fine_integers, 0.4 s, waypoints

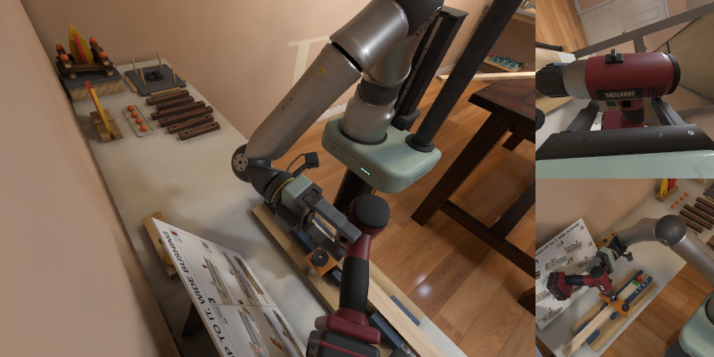R 510 290 217, -14 99 -8, 19 11 98, 87. Base. Camera 767 381 588, -46 -52 -71, -80 60 8
50998,29036,21674,-718,-21553,-19579,8670,0,0,0

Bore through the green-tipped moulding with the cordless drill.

50389,34300,21221,-637,-21355,-19205,8670,1,-9,-2
